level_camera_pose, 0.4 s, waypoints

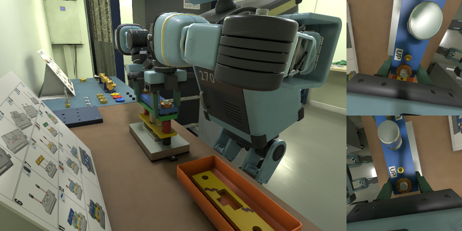R -92 207 731, 15 94 -30, -89 0 -45, 56. L -20 210 586, 1 100 -1, 89 0 45, 56. Base. Camera 1226, 0 35 94, 100 -1 0
R477552433515594470411500455056 L495552397501600499589500545056 B500500500

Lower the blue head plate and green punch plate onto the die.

R477553433515594470411500455046 L495554397501600499589500545046
